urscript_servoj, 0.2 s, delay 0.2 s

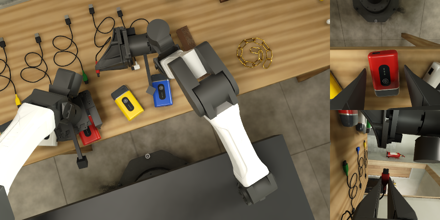R joints 14 61 99 -73 21 93, 490 -17 885, 13 99 2, 1 -2 100, 13. L joints 33 35 98 48 90 38, 343 86 811, -1 0 -100, -9 100 1, 73. Camera 229 -124 1670, 12 -3 -99, -31 -95 -1
servoj([0.2369, 1.0651, 1.7321, -1.2751, 0.3676, 1.6254]) # right
rq_move(211) # right
servoj([0.5696, 0.6102, 1.7025, 0.8435, 1.5672, 0.6625]) # left
rq_move(6) # left

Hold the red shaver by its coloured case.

rq_move(245) # right
servoj([0.5668, 0.6379, 1.7231, 0.7822, 1.5645, 0.6626]) # left
